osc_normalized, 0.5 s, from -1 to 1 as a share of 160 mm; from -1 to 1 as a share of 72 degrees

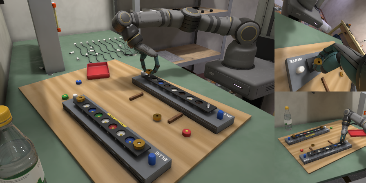R 524 -44 83, 0 0 -100, -67 74 0, 21, tips 12 22 104, 18 56 105, 3 56 105. Base. Camera 912 653 411, -38 -80 -47, -90 44 -3

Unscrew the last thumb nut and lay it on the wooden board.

[0.066, -0.133, 0.067, 0.000, 0.000, -0.348, 0.85, 0.000, 0.000, 0.000, 0.000, 0.000, 0.000, 0.000, 0.000, 0.000, 0.000, 0.000, 0.000]
